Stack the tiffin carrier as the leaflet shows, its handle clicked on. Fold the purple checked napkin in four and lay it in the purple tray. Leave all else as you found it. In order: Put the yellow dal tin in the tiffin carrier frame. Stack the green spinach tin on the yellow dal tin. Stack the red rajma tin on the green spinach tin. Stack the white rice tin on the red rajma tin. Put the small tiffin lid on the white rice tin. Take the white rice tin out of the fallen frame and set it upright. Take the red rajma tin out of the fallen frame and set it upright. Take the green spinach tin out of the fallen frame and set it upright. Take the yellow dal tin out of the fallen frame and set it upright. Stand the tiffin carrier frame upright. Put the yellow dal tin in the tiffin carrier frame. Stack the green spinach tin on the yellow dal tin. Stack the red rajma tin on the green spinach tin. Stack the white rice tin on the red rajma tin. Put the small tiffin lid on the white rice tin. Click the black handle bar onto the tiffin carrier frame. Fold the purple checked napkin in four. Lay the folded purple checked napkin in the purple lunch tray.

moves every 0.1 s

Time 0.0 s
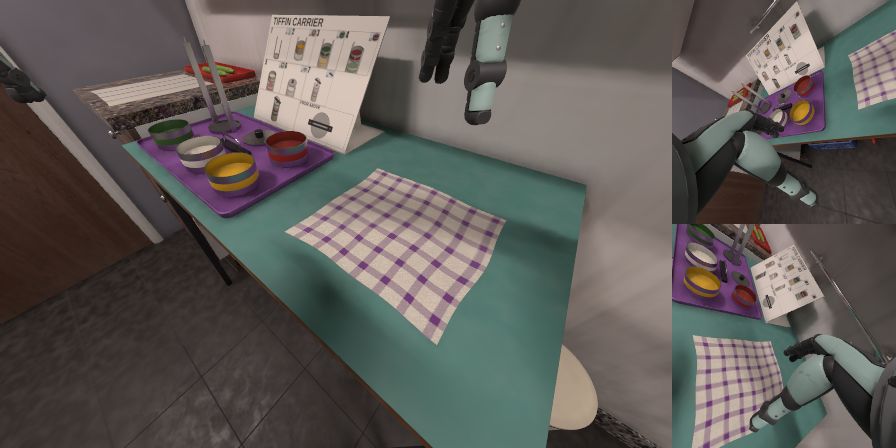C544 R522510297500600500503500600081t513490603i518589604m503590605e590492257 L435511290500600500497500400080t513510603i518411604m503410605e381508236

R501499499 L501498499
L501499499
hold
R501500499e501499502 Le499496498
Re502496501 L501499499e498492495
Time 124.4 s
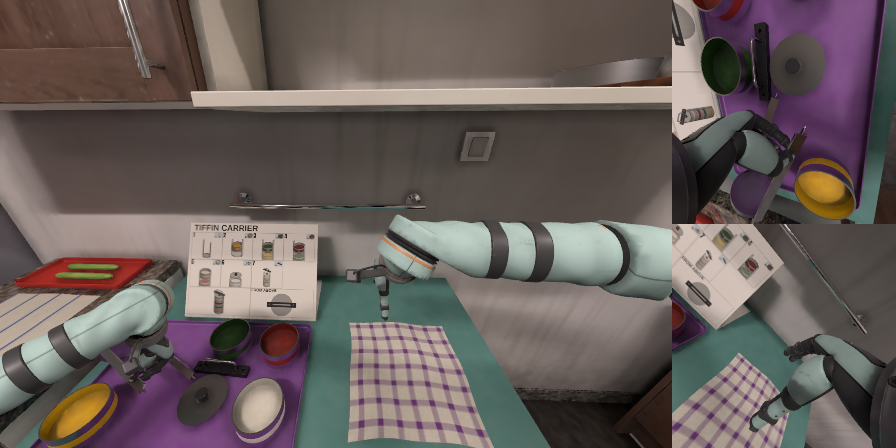C525 R524582338500600500503500600081t513490603i518589604m503590605e594533289 L398619318434565462466430437000t513463601i518453603m501453603e378578261

L498484500498500492500
L498478500497499488500
L497477500498498485500
L497479499500498484500
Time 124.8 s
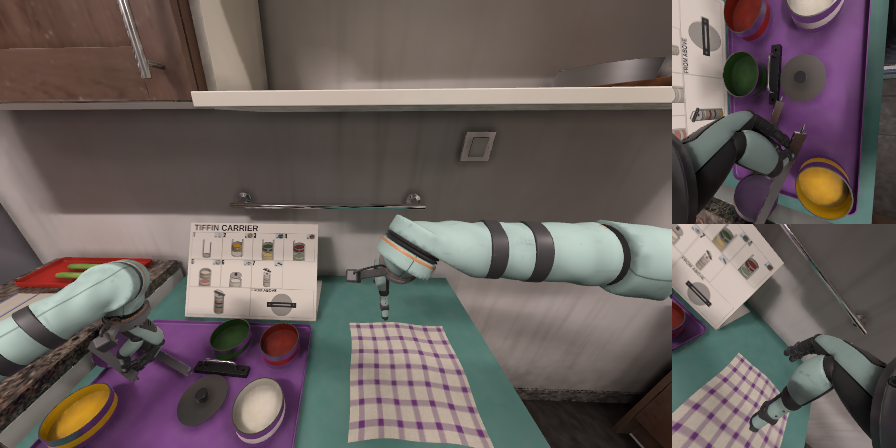C525 R524582338500600500503500600081t513490603i518589604m503590605e594533289 L397611319449576460454436439000t513462600i518453603m501452604e376573259

L496483498503497484500t507464469i499530480m503515491e495500489
L496486498505495485500
L496488498506495485500
L495488498506495485500
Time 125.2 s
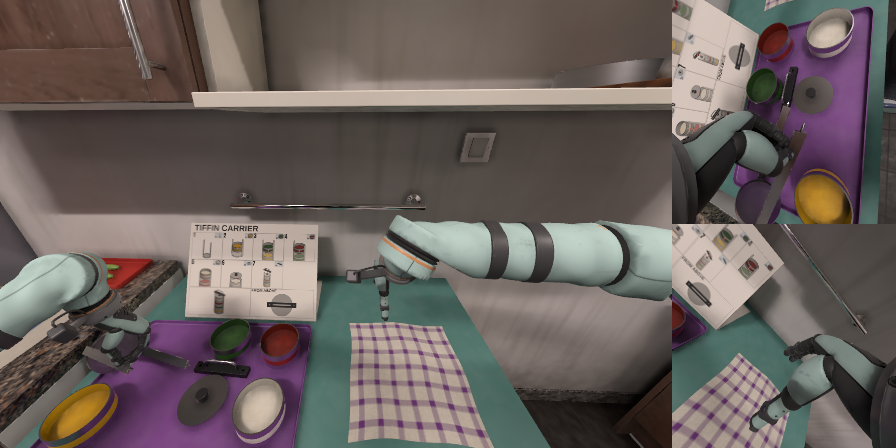C525 R524582338500600500503500600081t513490603i518589604m503590605e594533289 L395606319472589464444454431000t514461600i517452604m504452604e373573253

L495488498506495485500t507466471i499531478
L496489498506495485500
L497491499506493486500
L498493499506491487500t506467472m500517490e500514490
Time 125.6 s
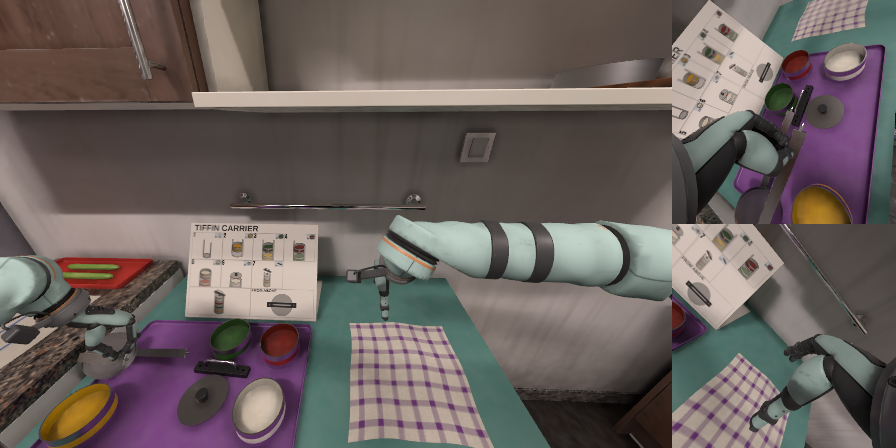C525 R524582338500600500503500600081t513490603i518589604m503590605e594533289 L394602319496596471443474422000t514460599i517452604m504452604e372576246

L498495499506491487500
L498495500506491487500
L499495500506490487500t506467474i499532477
L499496499506490487500
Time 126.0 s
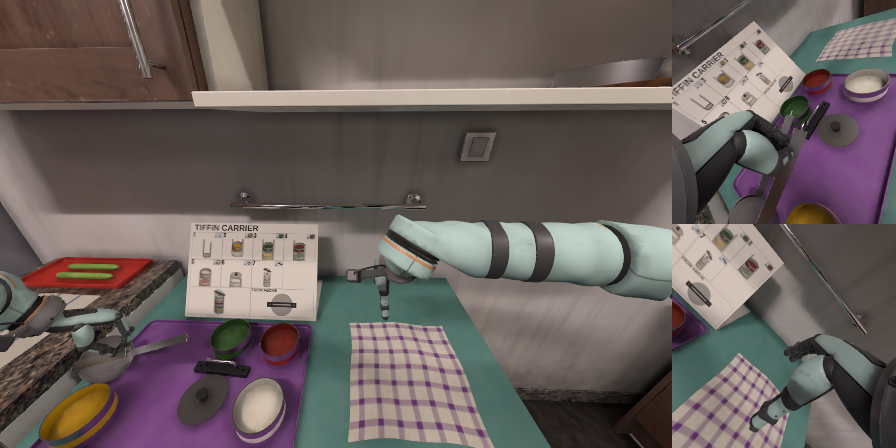C525 R524582338500600500503500600081t513490603i518589604m503590605e594533289 L393601319520596482452493412000t514460599i517452604m504452604e372582241

L499496499506491487500
L499496499506491488500
L498496499506491488500
L499496499505492489500
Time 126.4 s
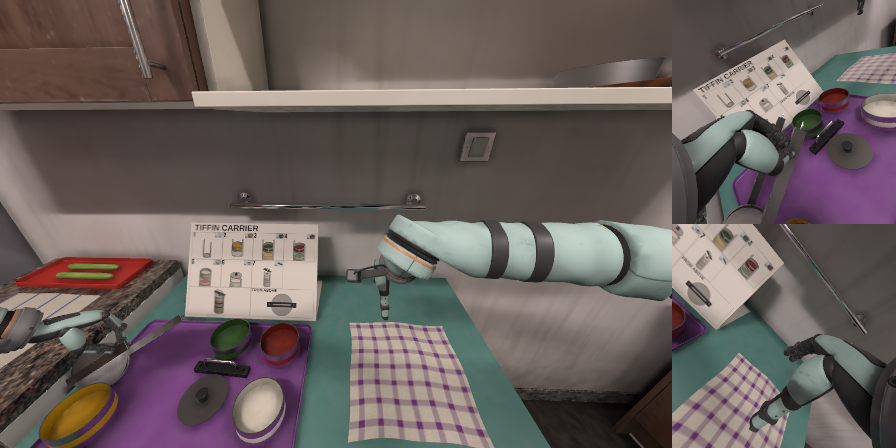C525 R524582338500600500503500600081t513490603i518589604m503590605e594533289 L393600320539592495466510407000t516461600i517451604m504454603e374590235

L500497499504494492500t504467473i499533476m500514491
L500498499502496495500e506511499
L501498499
hold
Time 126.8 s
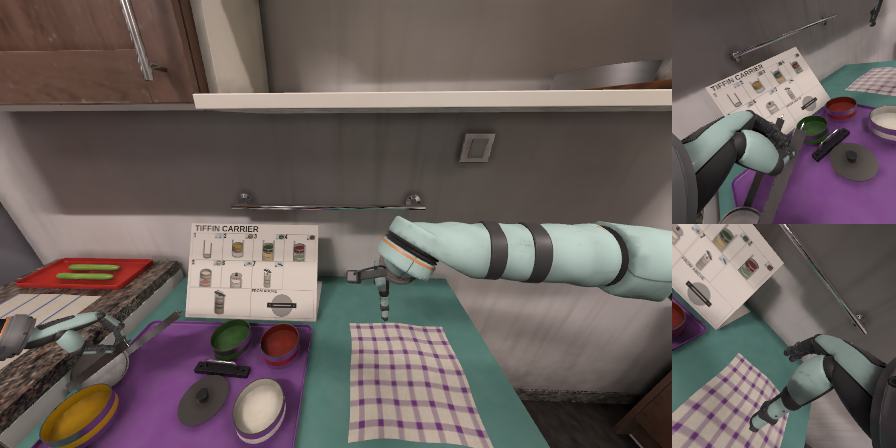C525 R524583339500600500503500600081t513490603i518589604m503590605e594533290 L393600320545589499471514405000t516461600i517451604m503454603e376595234

hold
L501498499501500500500
hold
hold
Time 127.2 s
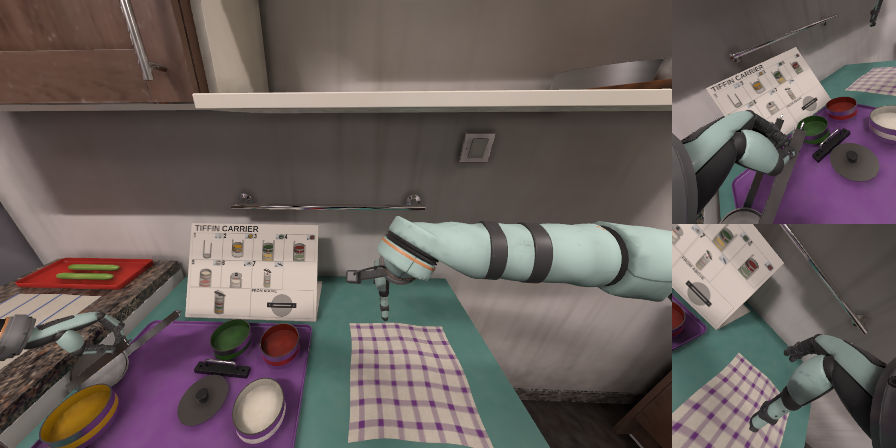C525 R524583339500600500503500600081t513490603i518589604m503590605e594533290 L393600320545589500471514405000t516461600i517451604m503454603e376595234

L501498501498501500500
L501498503495501501500t503467474i499533475
L501497506491501503500
L501496509487502505500
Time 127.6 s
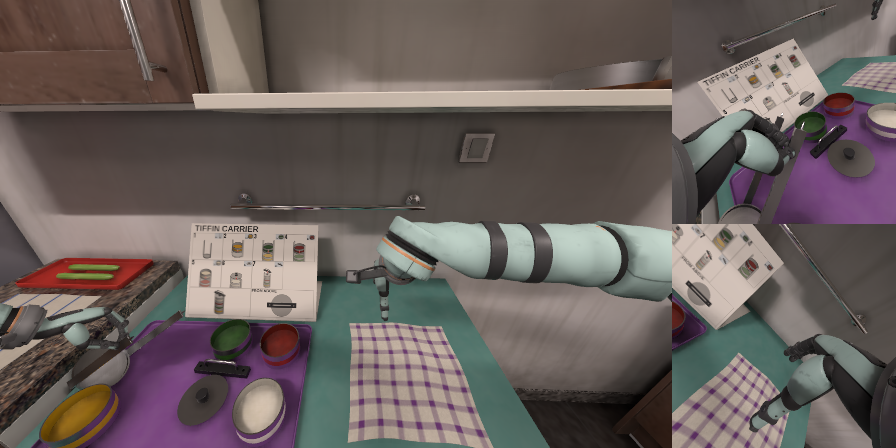C525 R524583339500600500503500600081t513490603i518589604m503590605e594533290 L393599323542590489469503405000t516461600i517452604m503454603e374590238

L501496511484503506500
L500496512483502506500
L499496512484502506500
L499497511484502507500
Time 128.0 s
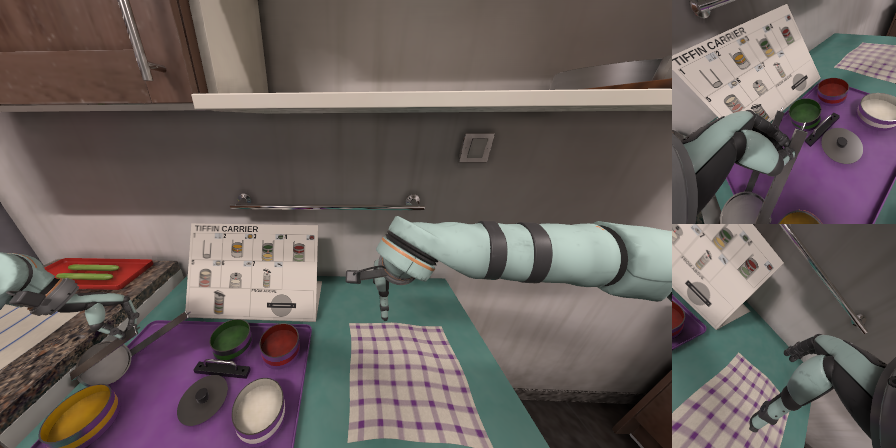C525 R524583339500600500503500600081t513490603i518589604m503590605e594533290 L392598328533588465465476409000t515461600i517452604m503453603e373576251

L500497511483502507500
L500497511483502506500
L500497511484502506500
L501496511486502506500
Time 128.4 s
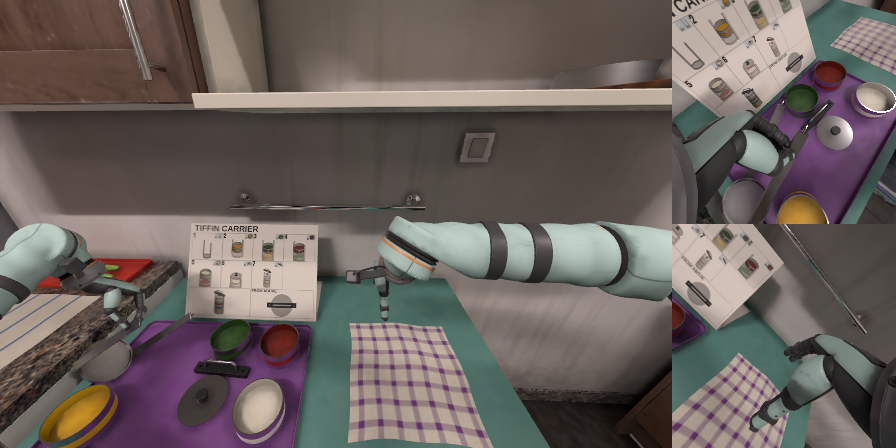C525 R524583338500600500503500600081t513490603i518589604m503590605e594533290 L391597332524578442466451420000t514462601i517453604m503453603e379568266

L501495515491498501500
L500494519496492496500t504465472i499531476
L500494520499489493500
L501494519501488492500
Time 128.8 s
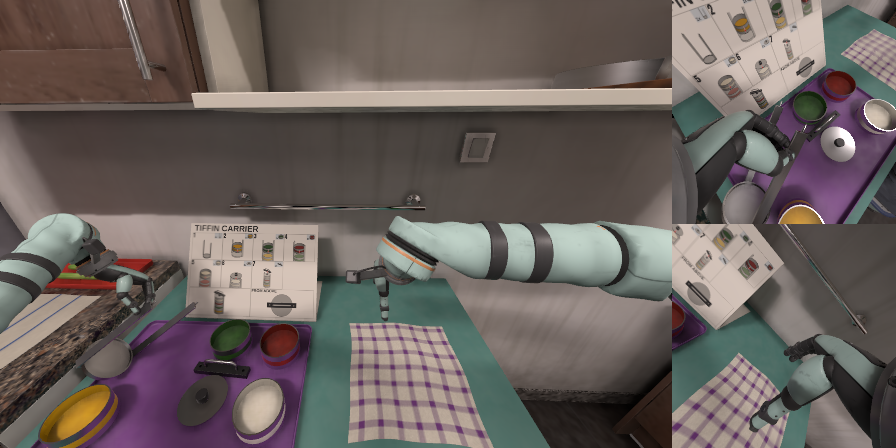C525 R524583338500600500503500600081t513490603i518589604m503590605e594533289 L391595341537572441471448419000t514462601i517453604m503453603e387564278

L501493514505489492500
L501492508510489492500
L501493504512488491500
L501493503512489491500
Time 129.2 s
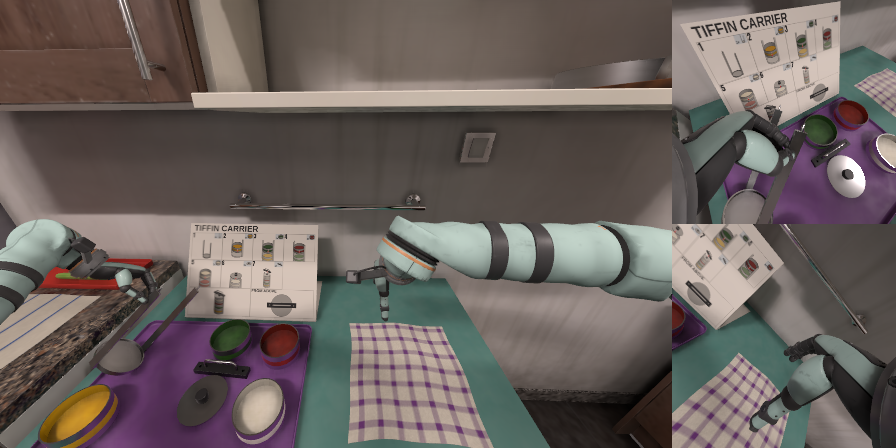C525 R524583338500600500503500600081t513490603i518589604m503590605e594533289 L392593346555573459481463409000t514462601i517453604m503454603e385566275

L500494502511488492500
L501494501510487492500t503466473i499532476
L500494500510486494500
L500494498509485495500e488515474
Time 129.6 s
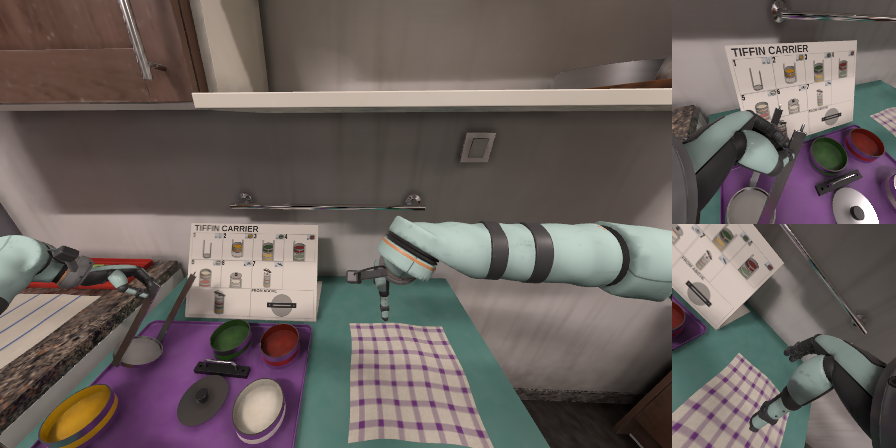C525 R524583338500600500503500600081t513490603i518589604m503590605e594533289 L392591347568571483497479402000t514462601i517453604m503453603e378572264

L500494497508484495500
L500495497508484495500
L500495497508485495500
L500494497508485495500
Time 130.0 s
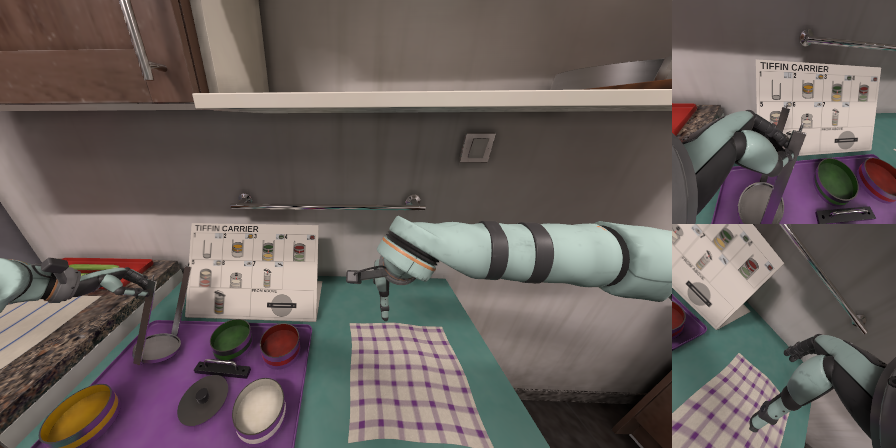C525 R524583338500600500503500600081t513490603i518589604m503590605e594533289 L392590348574567509520490403000t512461600i517453604m503452604e374577251

L500495498508485495500
L500495498507486495500t505467475m501517489
L501496498505490497500
L501496498503495498500
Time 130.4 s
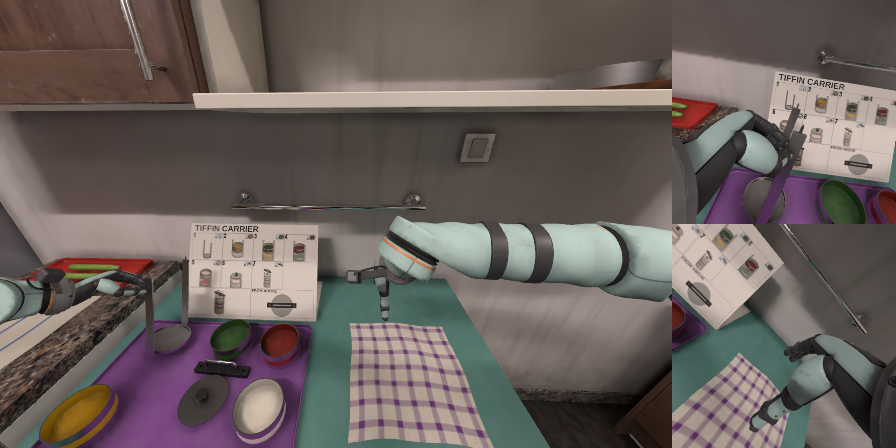C525 R524583339500600500503500600081t513490603i518589604m503590605e594533290 L391588348575561528537497407000t511461600i517453604m505451605e372580243

L501497498502498499500
L501497499501499500500t506469476i499532475
hold
hold
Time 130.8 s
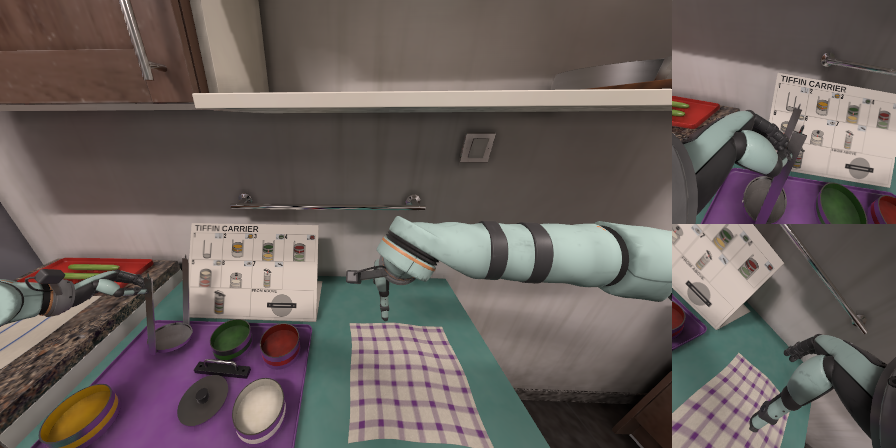C525 R524583338500600500503500600081t513490603i518589604m503590605e594533289 L391588348575560529538497408000t511460600i517453604m505451605e372580241

L501498497501499500500
L500498497501498500500
L499498496501496499500
L498498495501494498500t507469477
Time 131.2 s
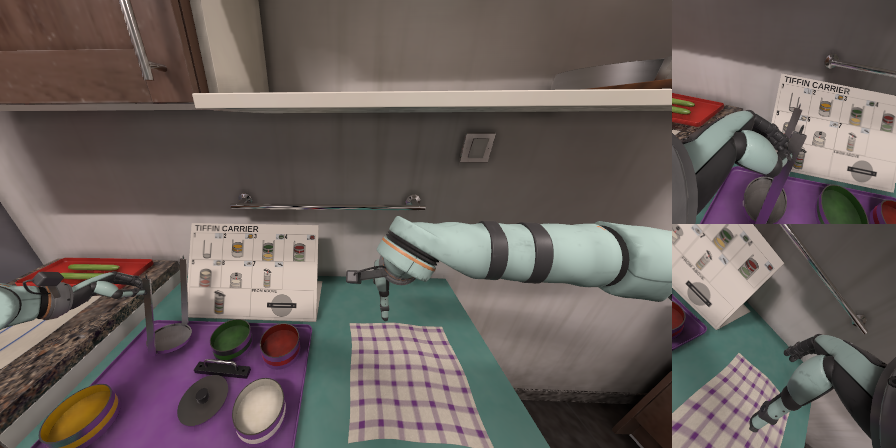C525 R524583338500600500503500600081t513490603i518589604m503590605e594533289 L391588347574559533543498410000t511460600i517453604m505451605e371580240

L497499493502493497500
L495499492503491496500
L494499492503489496500
L494499491502488495500
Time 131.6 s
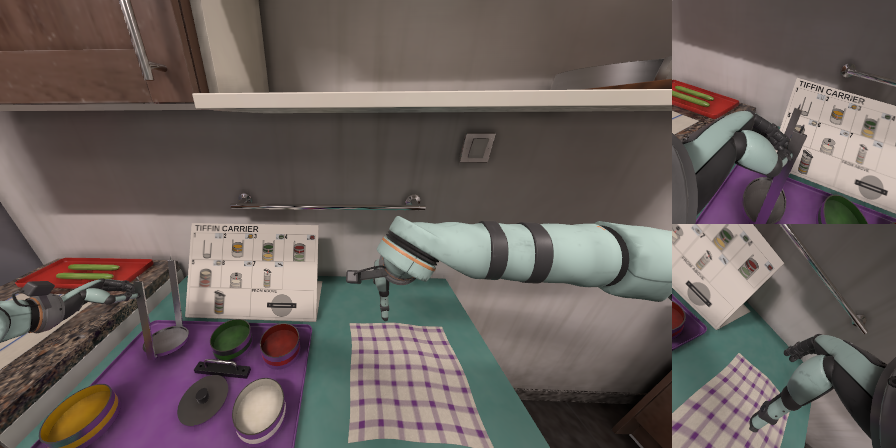C525 R524583339500600500503500600081t513490603i518589604m503590605e594533290 L388589345571553546556498417000t512460600i517453604m505451605e370580233

L495499490503487495500
L496499491503487496500
L499499493502487498500t508469478m499519488
L503499495502487499500
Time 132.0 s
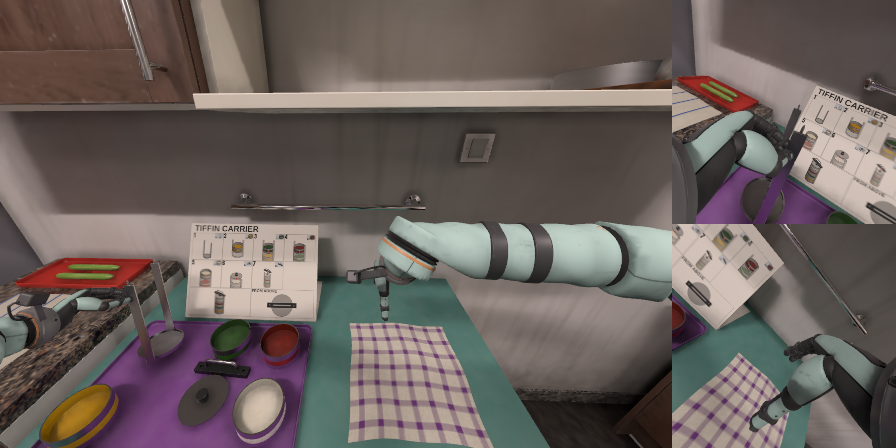C525 R524583339500600500503500600081t513490603i518589604m503590605e594533290 L386589342563548562571497430000t512461600i517453604m505451605e370581226

L505499496502487500500
L505499497502486501500
L505498497502486501500
L506499497502486501500
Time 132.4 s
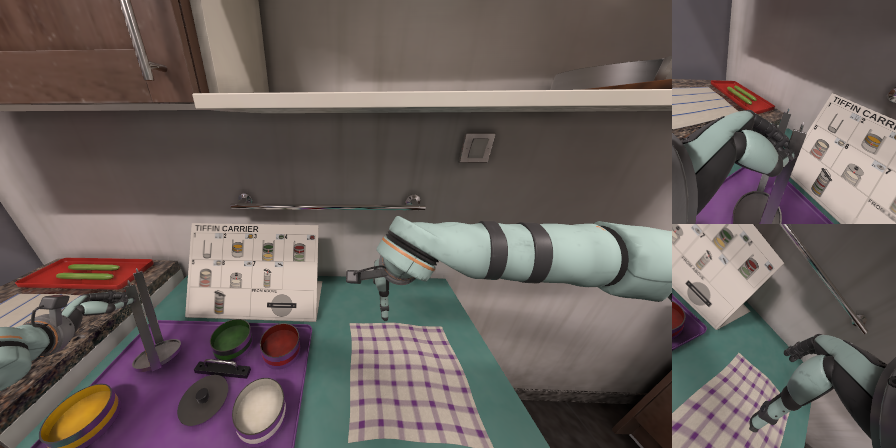C525 R524583339500600500503500600081t513490603i518589604m503590605e594533290 L387590342548546575584499446000t514462601i517453604m504453604e373590226

L506499497501486501500t506468476
L506499497501486501500
L506499497502486501500
L506499498502486501500
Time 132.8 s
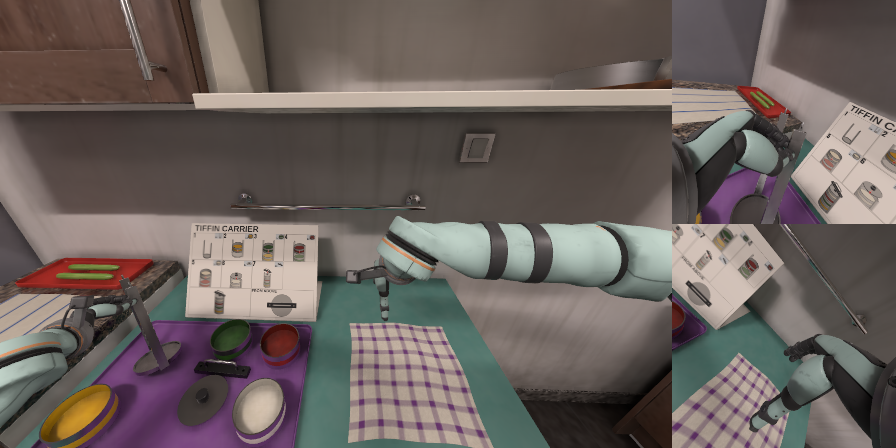C525 R524583339500600500503500600081t513490603i518589604m503590605e594533290 L389590341530545584594501466000t514462601i517453604m504454604e379601230

L506499500501486501500
L506499501501486501500
L507498501501486501500
L507499502501486501500
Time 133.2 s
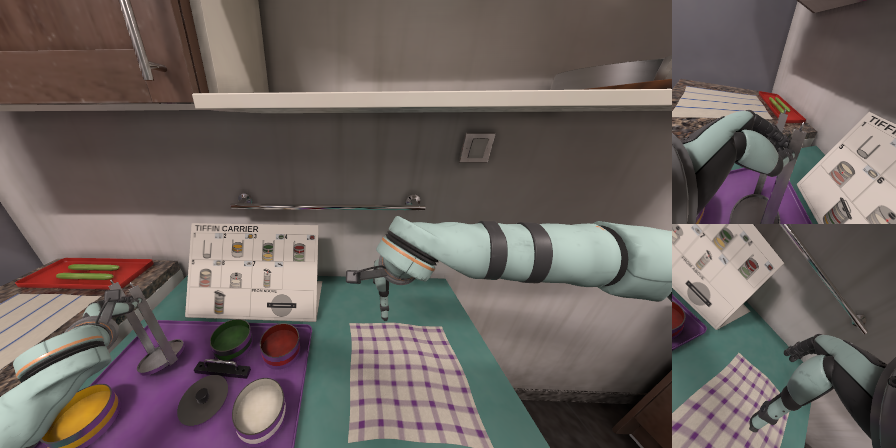C525 R524583339500600500503500600081t513490603i518589604m503590605e594533290 L390591342510544589599502488000t514462601i517453604m504454604e387609239

L506499502501486501500e530523525
L506499502501487501500e537525525
L507500502500486502500e539521524
L507500502500486502500e538516523
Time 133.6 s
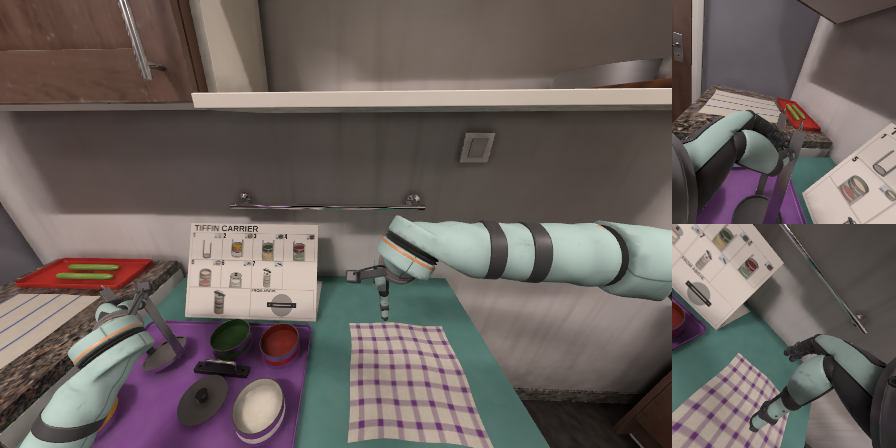C525 R524583339500600500503500600081t513490603i518589604m503590605e594533290 L392591344490543590600504509000t514462601i517453604m504454604e401619249

L506501504501486501500e536512522
L506501505501486502500e531508521
L506501505500487502500e528505518
L504502504500489501500e527503515
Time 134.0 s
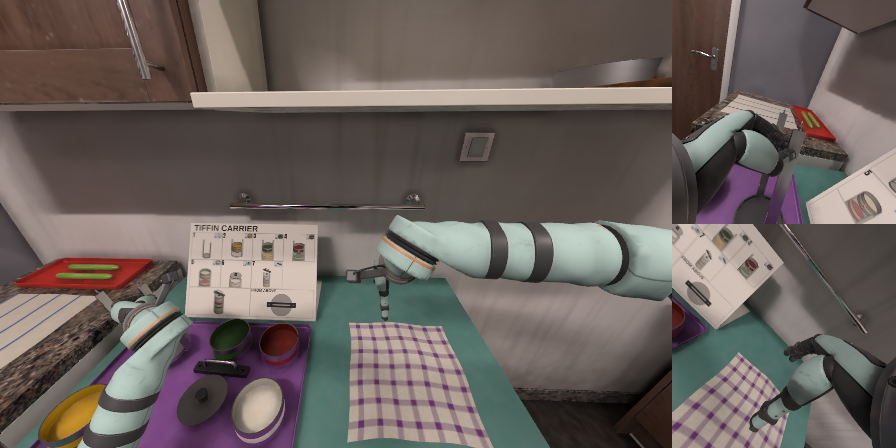C525 R524583338500600500503500600081t513490603i518589604m503590605e593533290 L394592346471542586596506529000t515462601i517453604m504454604e415623258

L503502503500491501500e520501511
L502501502500493501500
L500501502500495501500
Le508501504
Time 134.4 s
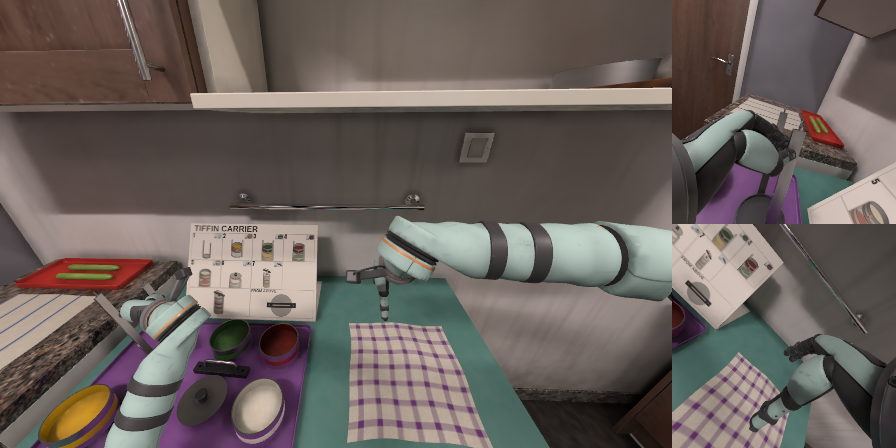C525 R523583338500600500503500600081t513490603i518589604m503590605e593533290 L394592347463541583592508538000t515462601i517453604m504454604e422623262

L499500499500499500500
L499500499
hold
Lt504468476i499533474m501515489
hold
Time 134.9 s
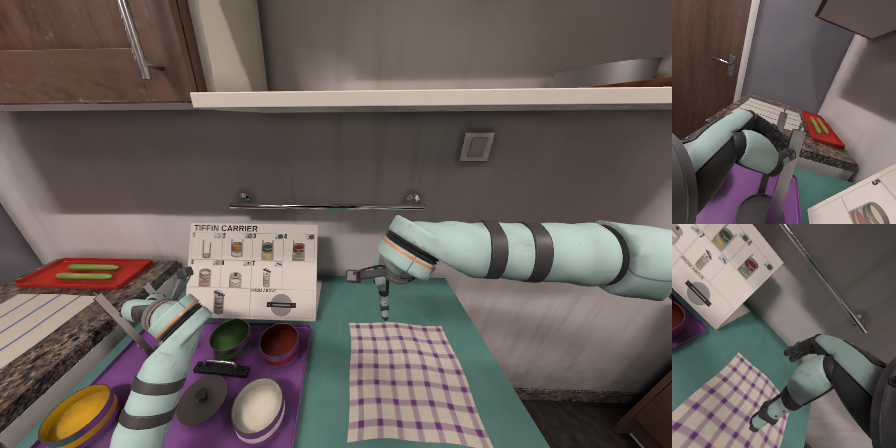C525 R523582338500600500503500600081t513490603i518589604m503590605e593533290 L395592347462541583592508538000t515462601i517453604m503454603e424623263

L498497499
L496495500
L494491500500501500500
L493489500500502500500
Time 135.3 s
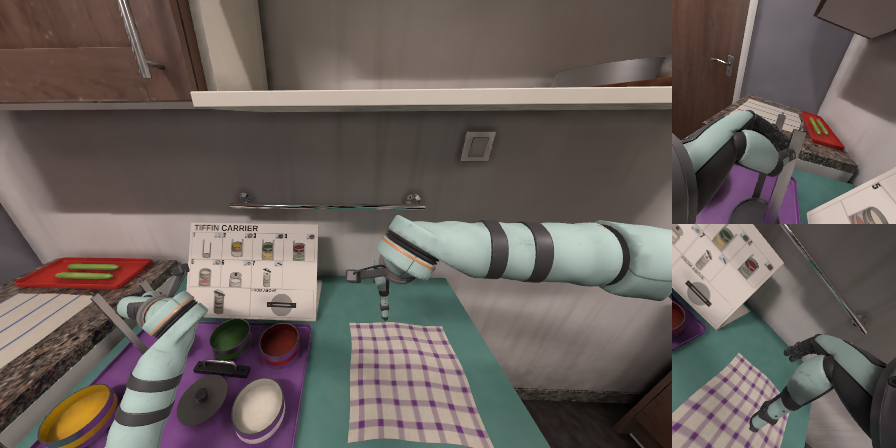C525 R524582338500600500503500600081t513490603i518589604m503590605e594533289 L393590347463542583592508537000t514462601i517453604m503454603e424623263

L490492499500505500500
L487495499500506501500
L487498500500506501500
L489500500500505500500e483497493
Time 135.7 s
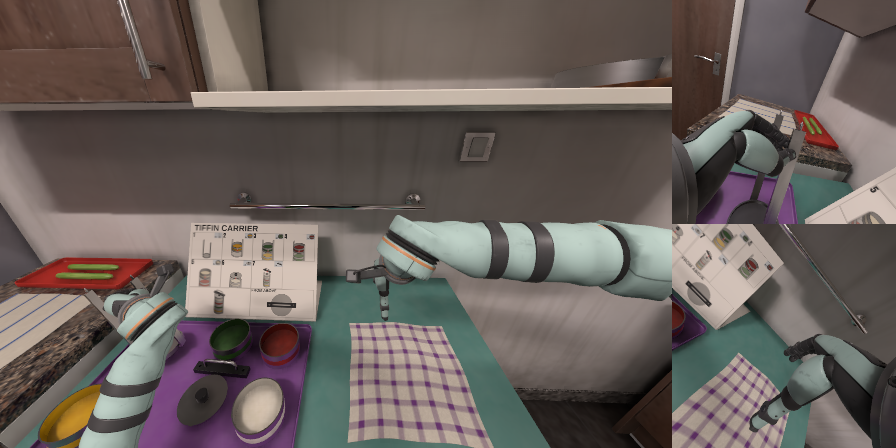C525 R524582338500600500503500600081t513490603i518589604m503590605e594533289 L388590348470542586595508530000t515462601i517453604m503455603e418622261

L493502499
L496504499
L500506499
L504507499t503467476i499533473
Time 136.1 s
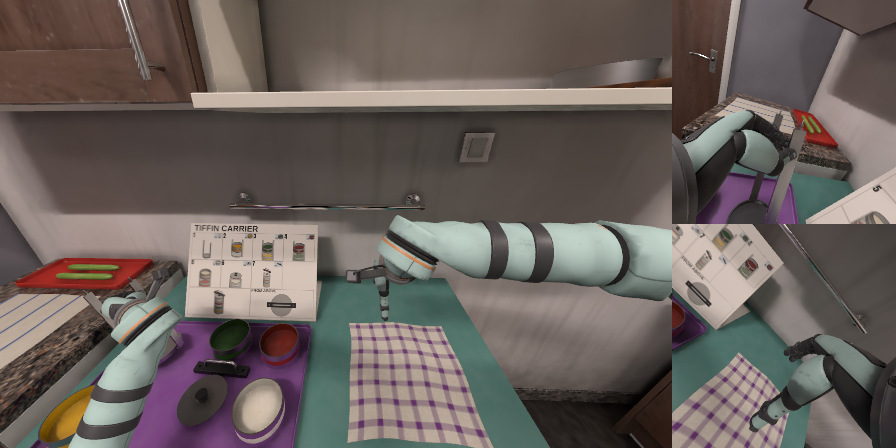C525 R523583338500600500503500600081t513490603i518589604m503590605e593533290 L386592348471541586596508528000t516462601i517453604m503455602e414622259

L507508499
L509509500
L509509500500500501500
L507509500500501502500t501466474m501513492
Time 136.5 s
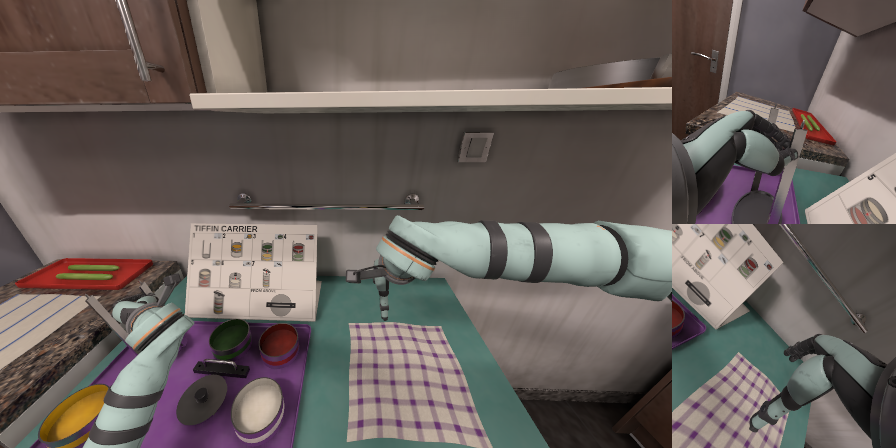C525 R523583339500600500503500600081t513490603i518589604m503590605e593533290 L391594348471540587596510528000t517464602i517454603m503457601e416623258

L506508500499500503500t500465473i499532475m501511494
L507508499499500503500
L505507499500500503500t499464472m500510494
L502505499
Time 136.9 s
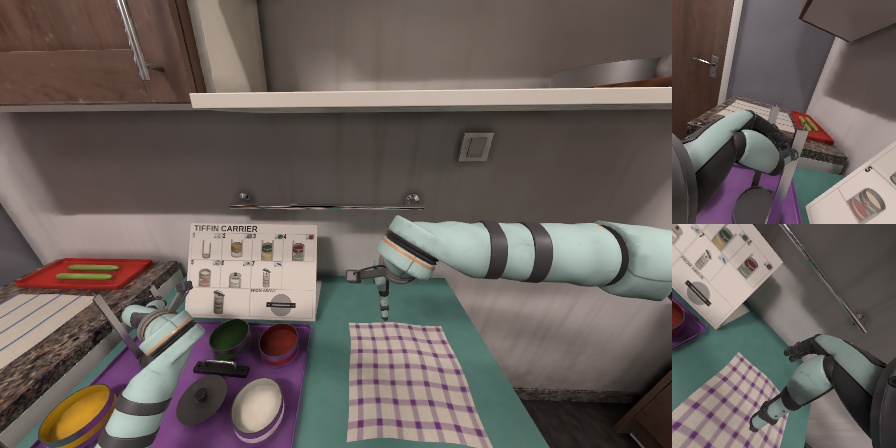C525 R523583339500600500503500600081t513490603i518589604m503590605e593533290 L394596348469539587595515528000t516464602i517454603m503456601e417625256

hold
L500500499
Li499531475m502511493
hold
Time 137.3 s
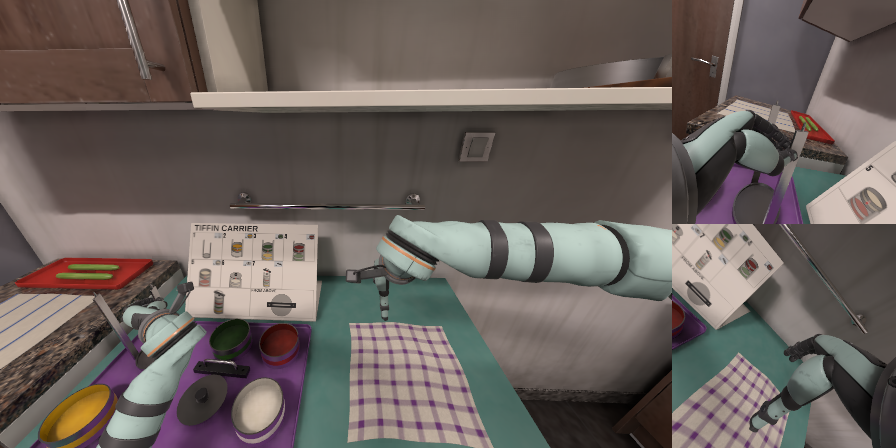C525 R524582338500600500503500600081t513490603i518589604m503590605e593533290 L394597348469539587595515528000t516464602i517454603m503456601e417625256

L500498499500500500500
hold
Lm501510494
hold
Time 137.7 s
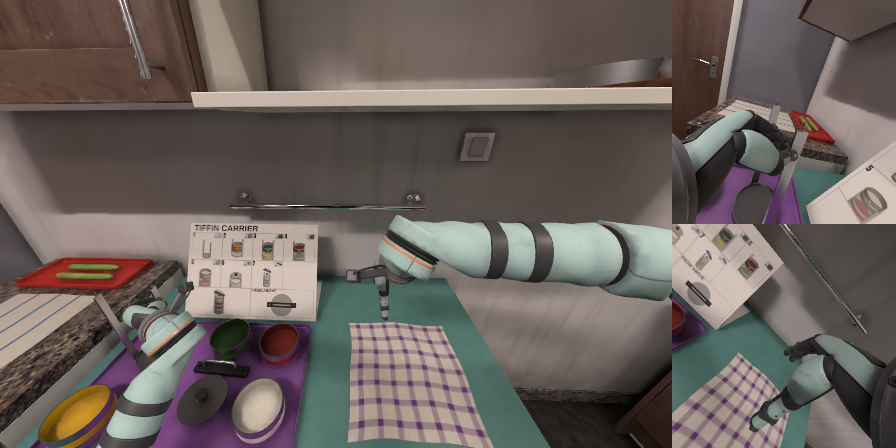C525 R524582338500600500503500600081t513490603i518589604m503590605e594533289 L394597348469539586595515528000t516464602i517454603m502456601e418625256

hold
Lt501464472m502511494
L500498499
hold
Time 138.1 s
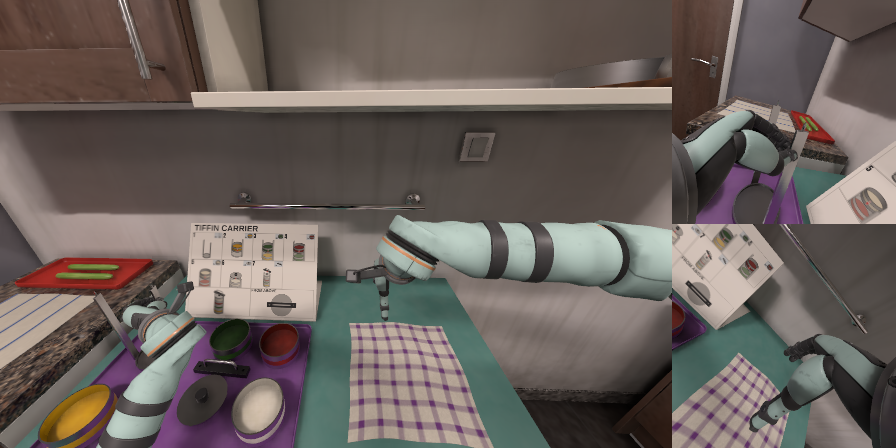C525 R524582338500600500503500600081t513490603i518589604m503590605e594533289 L394597348469539586595515528000t516464602i517454603m505455602e418625256

Lt500463471m500509495
hold
Lt498477487i499519489m499505498
Lt500498499i500502499m499501500
Lt500501500i500499500m500499500
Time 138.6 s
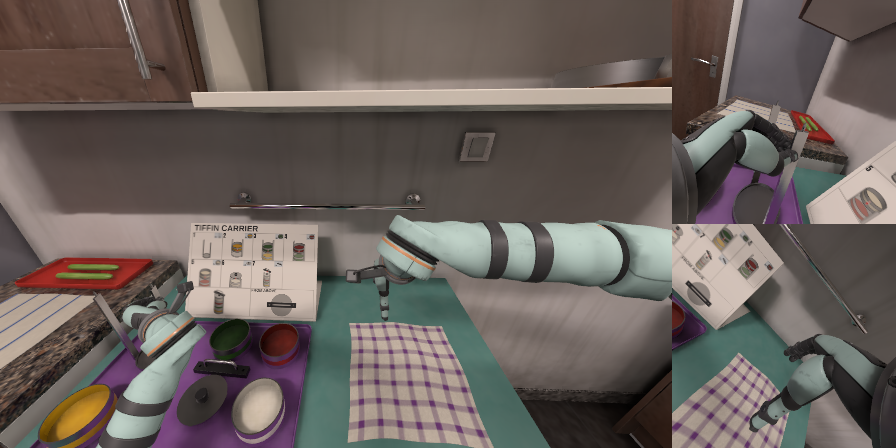C525 R524582338500600500503500600081t513490603i518589604m503590605e594533289 L394597348469539586595515528000t516465602i517453603m505455602e418625256

Lt500501500i500499500
Lt500501500i500498500m501498500
Lt500501499i500498500m500497500
Lt499511501i500490501m500489502
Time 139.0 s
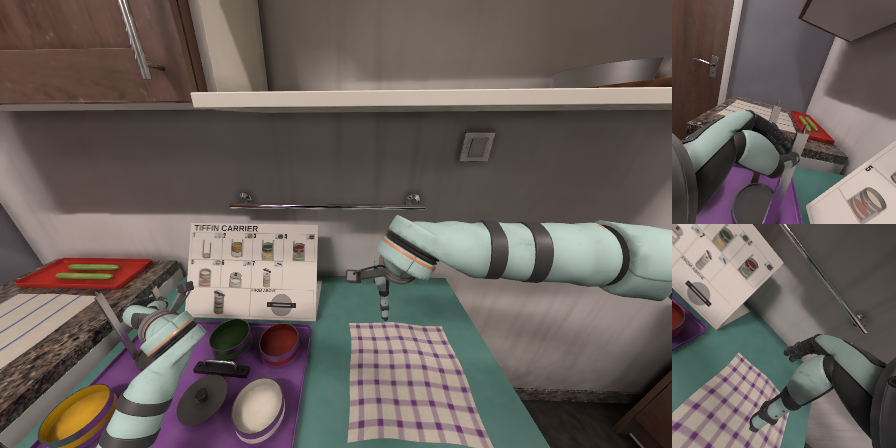C525 R524583338500600500503500600081t513490603i518589604m503590605e594533289 L394597348469539587595515528004t516468602i517451603m506452602e418625256

L500499499t497520501i500484501m500483502
Lt497526501i500482502m499483503
Lt498515501i500489501m498489501
Lt499505501
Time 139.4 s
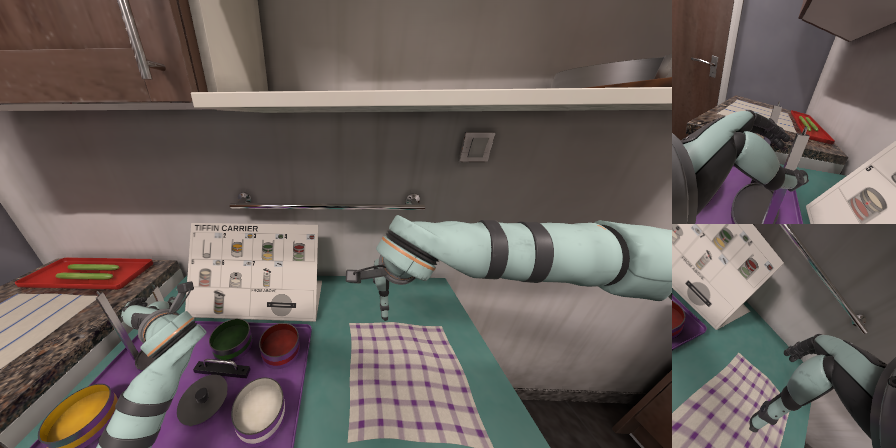C525 R524583338500600500503500600081t513490603i518589604m503590605e594533289 L394597348469539586595515528045t513491604i518433605m504434605e418625256

Lm499498500
Lt500498500
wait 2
L503496493
L505494487
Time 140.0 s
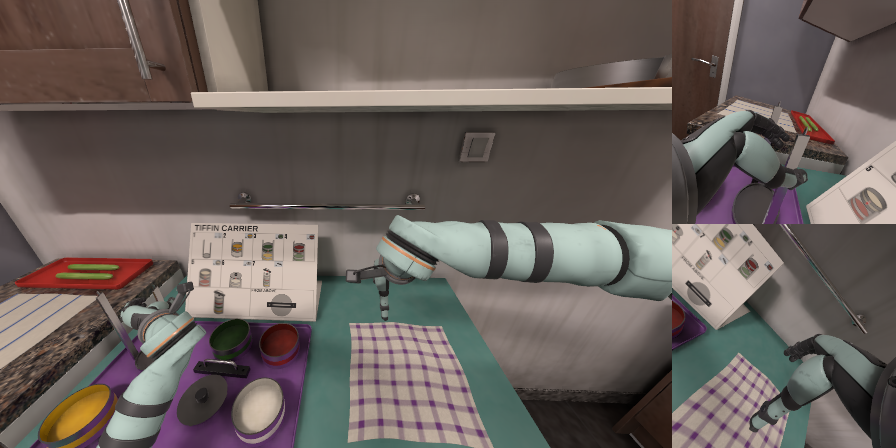C525 R524583338500600500503500600081t513490603i518589604m503590605e594533289 L395596347469539587595515528043t513489604i518432605m504433605e418625255

L505493482
L505491479499501500500
L502494482496505502500
L499497486494509505500e480499484
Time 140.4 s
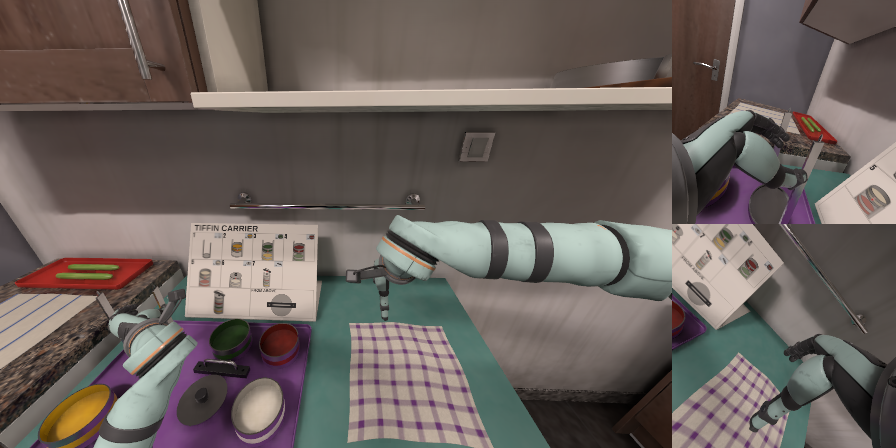C525 R524583338500600500503500600081t513490603i518589604m503590605e593533290 L397594339471541586596516524043t513489604i518432605m504433605e418627251

L496499486492512506500e473496480
L495500485491513506500e473495478
L495500485490514506500
L495499484490514506500t500503500i500497500m500497500
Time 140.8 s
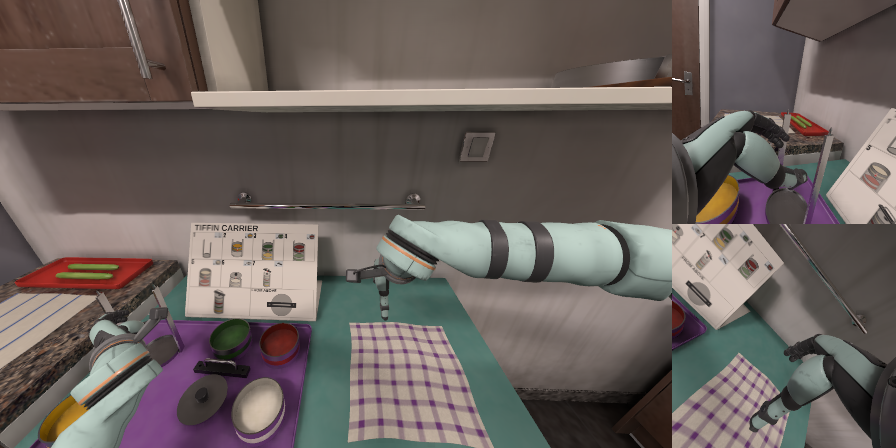C525 R524582338500600500503500600081t513490603i518589604m503590605e594533289 L395595333484551584596527502043t513489604i518432605m504433605e407625240

L496499484491514506500t500506500i500494500m500494500
L496499485491514506500t500503500i500498500m500497500
L496499485490514507500t500506500i500494500m500494500e471481476
L495499485490513507500t500502500i500498500m500498500e471478475
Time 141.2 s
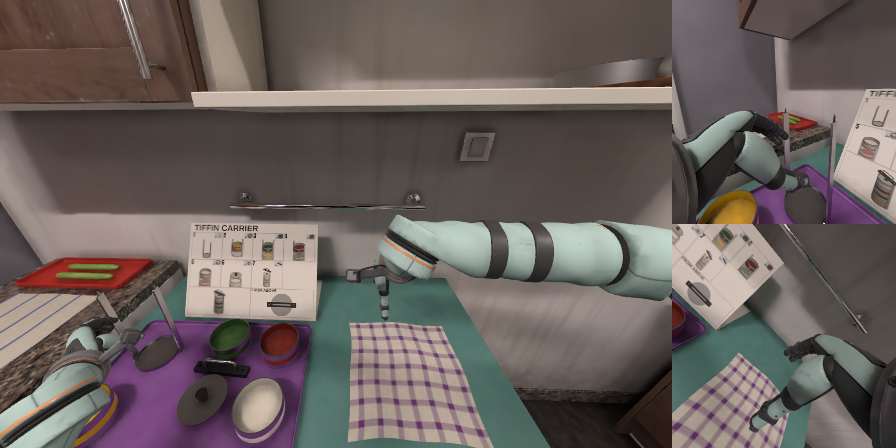C525 R524582338500600500503500600081t513490603i518589604m503590605e594533290 L394595326496563578591535476052t513493604i518428605m504428605e395619229

L495499485491513506500t500507500i500493500m500492500e473477475
L496500485491514506500t500502500i500498500m500498500
L495501486490514506500t500507500i500493500m500493500
L494502488490514506500t500511499i500490499m500490500
